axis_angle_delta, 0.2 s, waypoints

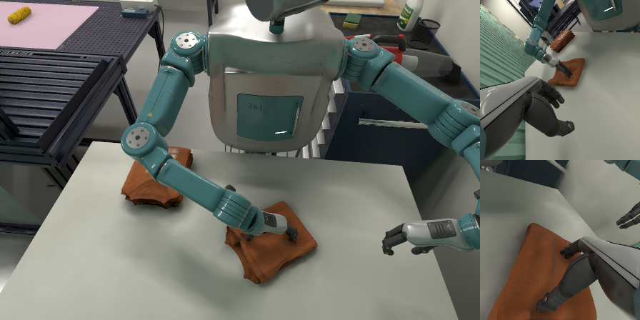R 488 12 22, 0 0 -100, -13 99 0, 96, tips 15 -12 123, 21 106 124, 4 106 125. L 561 301 152, 0 0 -100, 9 100 0, 42, tips 15 -18 125, 22 -76 125, 4 -75 125. Base. Camera 820 -66 751, -64 -2 -77, -5 100 1

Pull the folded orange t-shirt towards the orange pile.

right position: 0.1 -0.3 -0.3; rotation: -0.05 -0.01 -1.00 9.0; gripper: 9.5; thumb: 0.0 -0.1 0.0; index: 0.0 0.0 0.0; middle: -0.1 -0.2 0.1
left position: 0.0 0.0 0.0; gripper: 4.2; thumb: 0.0 0.0 -0.1; middle: 0.0 0.0 0.0
base: 0.0 0.0 0.0
